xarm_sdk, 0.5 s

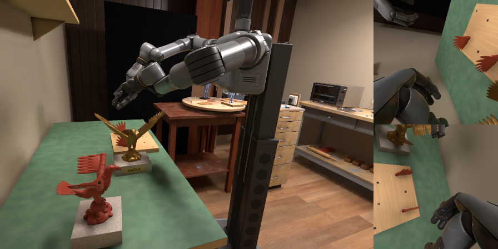R 544 -291 307, 6 -42 -90, 69 67 -27, 35, tips 16 21 123, 26 73 124, 6 72 125, -13 40 67. L 586 42 267, 63 26 -73, -38 92 -1, 35, tips 17 -21 123, 26 -73 124, 6 -72 124, -13 -40 67. Base. Camera 423 987 476, -15 -95 -29, -99 13 7
right.set_servo_cartesian([544.2, -290.9, 306.6, -163.3, 19.4, 140.0])
right.set_gripper_position(308)
right.move_thumb(16.4, 21.4, 123.2)
right.move_index(25.9, 72.9, 124.4)
right.move_middle(5.6, 72.3, 124.6)
right.move_ring(-13.1, 40.3, 66.8)
left.set_servo_cartesian([586.2, 41.9, 267.4, -179.5, 43.0, -157.2])
left.set_gripper_position(308)
left.move_thumb(16.9, -21.1, 123.3)
left.move_index(25.9, -72.5, 124.4)
left.move_middle(5.6, -72.3, 124.3)
left.move_ring(-13.1, -40.0, 66.7)
base.move(0.0, 0.0, 0.0)

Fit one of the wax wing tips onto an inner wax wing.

right.set_servo_cartesian([543.9, -290.5, 306.9, -163.3, 19.4, 140.0])
right.move_thumb(16.5, 21.3, 123.2)
right.move_index(25.8, 73.0, 124.4)
right.move_middle(5.6, 72.2, 123.9)
right.move_ring(-13.3, 40.6, 66.1)
left.set_servo_cartesian([586.0, 42.2, 267.6, -179.4, 43.0, -157.1])
left.set_gripper_position(307)
left.move_thumb(17.0, -21.4, 123.3)
left.move_index(25.8, -72.6, 124.4)
left.move_ring(-13.2, -40.0, 66.8)
base.move(0.0, 0.0, -14.3)
